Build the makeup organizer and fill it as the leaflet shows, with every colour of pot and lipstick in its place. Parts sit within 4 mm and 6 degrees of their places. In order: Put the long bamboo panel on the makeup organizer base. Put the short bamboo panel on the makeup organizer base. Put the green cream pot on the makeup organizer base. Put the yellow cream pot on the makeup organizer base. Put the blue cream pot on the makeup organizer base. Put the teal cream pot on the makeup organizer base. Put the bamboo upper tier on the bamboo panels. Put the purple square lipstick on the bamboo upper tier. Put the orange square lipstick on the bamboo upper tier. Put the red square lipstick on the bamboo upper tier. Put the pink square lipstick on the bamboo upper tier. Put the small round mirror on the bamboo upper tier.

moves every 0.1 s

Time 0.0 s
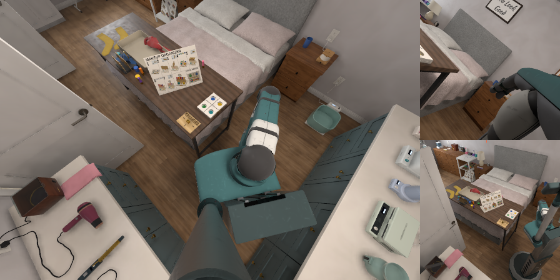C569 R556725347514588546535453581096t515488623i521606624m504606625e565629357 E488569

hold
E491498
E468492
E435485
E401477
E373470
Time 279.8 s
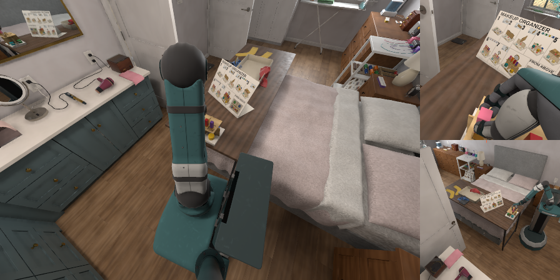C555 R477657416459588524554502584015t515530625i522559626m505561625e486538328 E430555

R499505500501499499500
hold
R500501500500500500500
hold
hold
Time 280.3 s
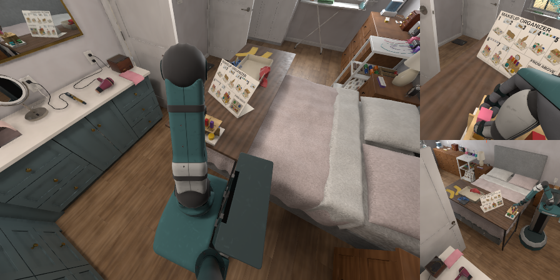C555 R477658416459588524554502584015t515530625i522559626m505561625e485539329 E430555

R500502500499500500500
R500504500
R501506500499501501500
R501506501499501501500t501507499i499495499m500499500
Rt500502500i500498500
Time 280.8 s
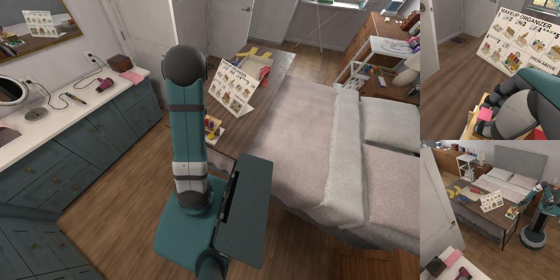C555 R477660416459588523555504584015t515530625i522559626m505561625e486540331 E430555

R500501500499500500500t500499500i500501500m500501500
Rt500497500i500503500m500503500
Rt500495500i500505500m500506500
Rt500495499i500510499m500506500
Rt500498499i500507499
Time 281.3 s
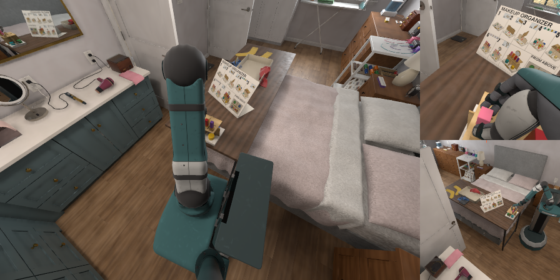C555 R477661416459588522555504584025t515525625i522564626m504566625e486540331 E430555

R500500500t500501499i499504499
hold
Rt500501500
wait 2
R500490500
R499479499
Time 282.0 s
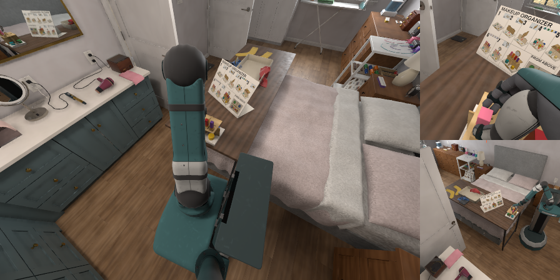C555 R477660416459588522555504584028t515525624i521568625m504568625e486540330 E430555

R494469495500499500500
R486467491500498501500
R473477483501496502500
R461490475501493502500
R454497471501491503500
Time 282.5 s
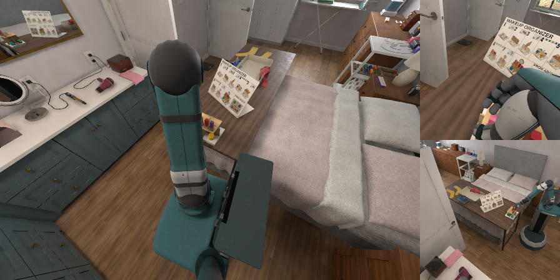C555 R467647409456587521549504587027t515525624i521568625m504568625e483533317 E430555

R451498470501491503500
R451498469501491504500
R451498469501490504500
R450498470500489504500
R449498469500489504500
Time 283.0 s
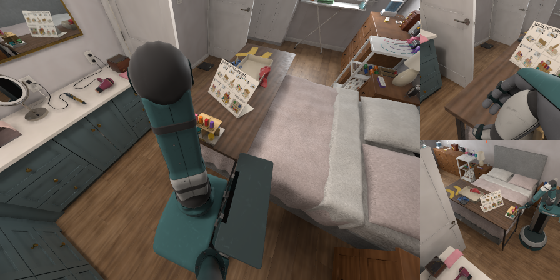C555 R446646395449584516536504593027t515525624i521568625m504568625e479531309 E430555

R449498469500489504500
R450498469500489504500
R450499469500488504500
R449498469500488504500
R449498468499488504500
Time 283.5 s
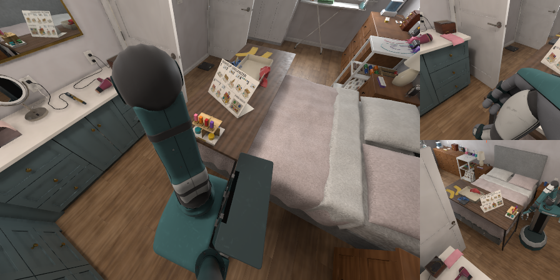C555 R422645379442581505516506598027t515525624i521568625m504568625e475530304 E430555

R449498468499489504500
R449498468499489504500
R450498468499489504500
R450498468499489504500
R450498468498489504500
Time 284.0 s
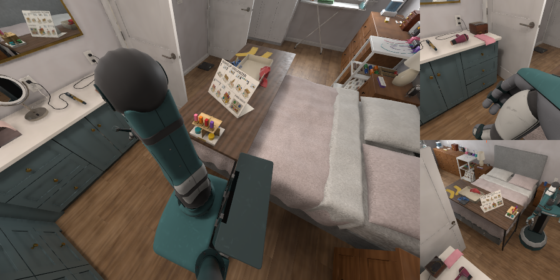C555 R395644362437577490494508600027t515525624i521568625m504568625e469531303 E430555

R451498469498490504500
R455499471498491504500
R465499477499493503500
R475499484499495502500
R487499491
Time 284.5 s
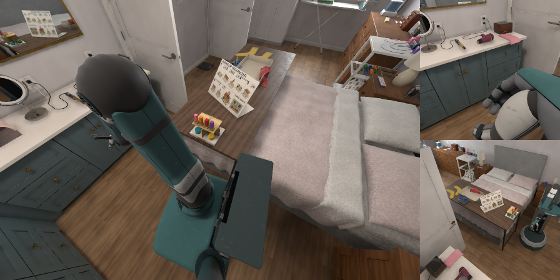C555 R376643350435574480481510598027t515525624i521568625m504568625e462533303 E430555

R494500495
hold
hold
R500500500
B506500504
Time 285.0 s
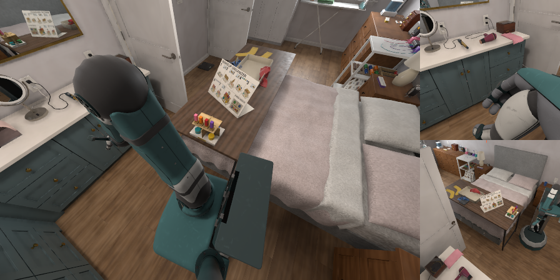C555 R374643349435573479480510597027t515525624i521568625m504568625e461533303 E430555

B517500511
B531501519
B542501527
R498501500 B552501532
B559502536
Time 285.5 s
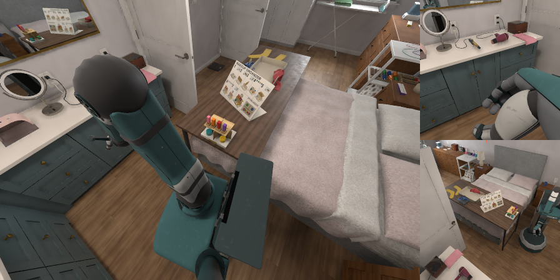C555 R374643349435573479480510597027t515525624i521568625m504568625e461533303 E430555

R499500500500500500500 B565502541
B568503542
R499500499 B568503542
B565503540
B559502535
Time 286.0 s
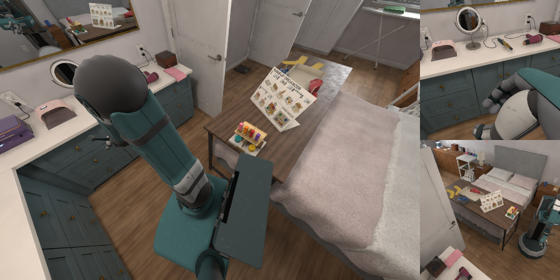C555 R375643348435573479479510597027t515525624i521568625m504568625e461533303 E430555

B552502530
R501499500 B543501525
B531501519
R502499501 B518501511
R503499500 B507500503
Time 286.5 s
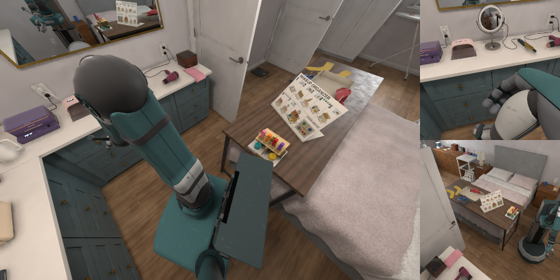C555 R375643349435573479480510597027t515525624i521568625m504568625e462533303 E430555

B504500495
B507500490
B513500483
B519500476
B524500470
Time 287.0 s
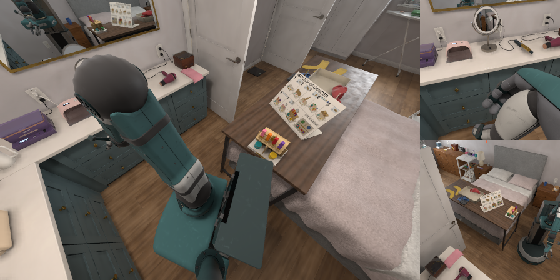C555 R375643349435573479480510597027t515525624i521568625m504568625e460533304 E430555

R500500501 B528499464
B532499457
B537499452
B542498447
B546498440
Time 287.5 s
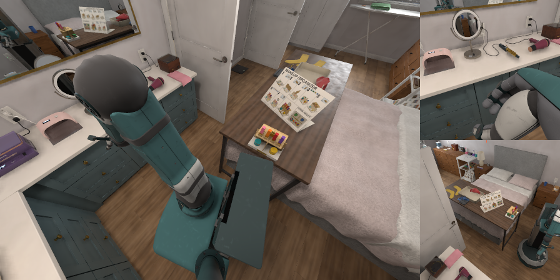C555 R375643349435573479480510597027t515525624i521568625m504568625e461533303 E430555

R499501502 B550497436
B553497433
R500500501 B556496428
B559496425
B563495421
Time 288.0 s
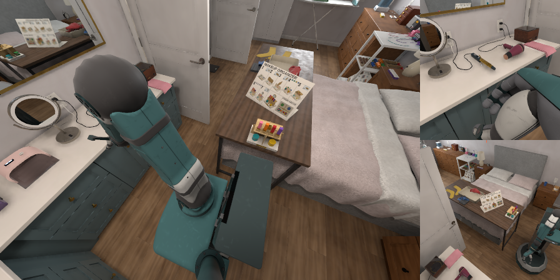C555 R375643349435573479480510597027t515525624i521568625m504568625e461533304 E430555

B565495419
B566495416
B568495416
B569494413
B571494411
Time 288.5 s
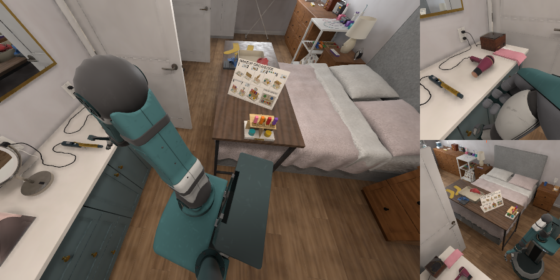C555 R375643349435573479480510597027t515525624i521568625m504568625e461533304 E430555

R500501502 B571494412
B571494412
R501500501 B571494411
B571494412
B570494414
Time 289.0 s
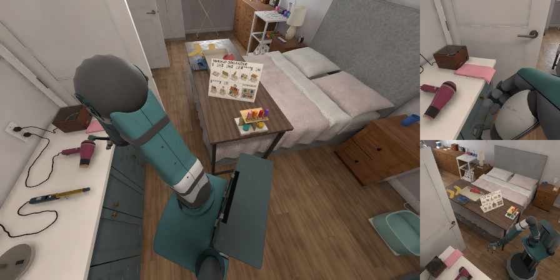C555 R375643349435573479480510597027t515525624i521568625m504568625e461533304 E430555

B568494415
B566494418
B564494420
B562495423
B560495427
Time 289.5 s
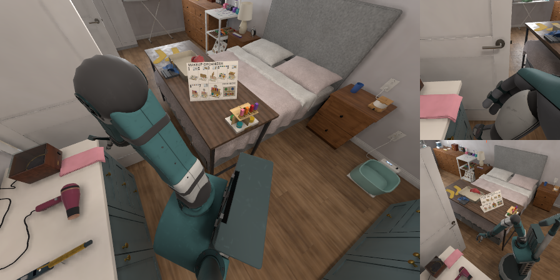C555 R375643349435573479480510597027t515525624i521568625m504568625e461533303 E430555

B557495430
B554496434
B550496440
B546497444
R501499500 B542497449
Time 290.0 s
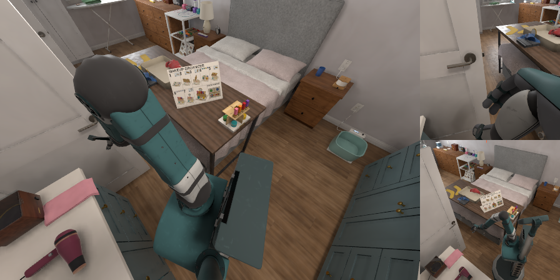C555 R375643349435573479480510597027t515525624i521568625m504568625e461533303 E430555

B538497455
B534498460
R500500500 B529498468
R500500499 B524498474
B519499479
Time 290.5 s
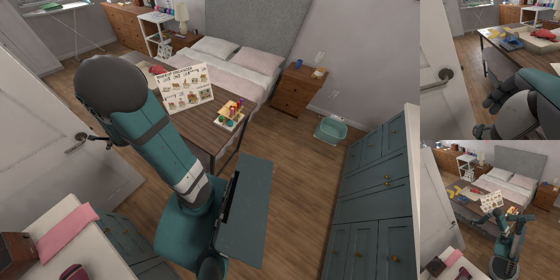C555 R375643349435573479480510597027t515525624i521568625m504568625e461533303 E430555

B515499486
B509499491
B504499496
hold
hold
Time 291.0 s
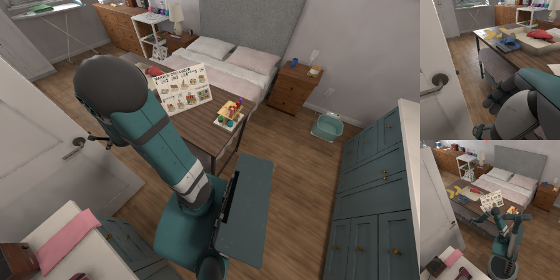C555 R374643349435573479480510597027t515525624i521568625m504568625e461533303 E430555

hold
B500500500
B507500501
B521500503
B534500507
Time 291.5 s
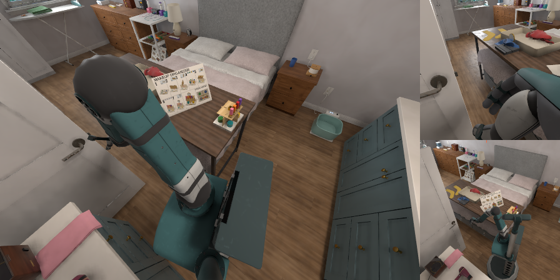C555 R374642349435573479480509597027t515525624i521568625m504568625e459533304 E430555

B537501513
B528501513
B513501509
B508501500
B514501489
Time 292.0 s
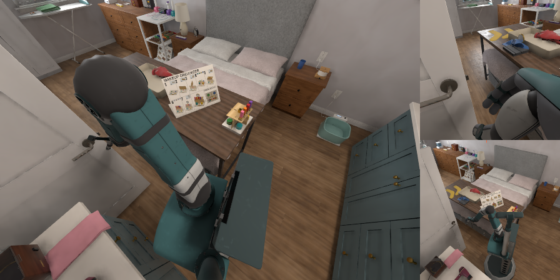C555 R374643349435573479480510597027t515525624i521568625m504568625e460533304 E430555

B525500481
B535500477
B544500473
B552500468
R499501501 B558499461
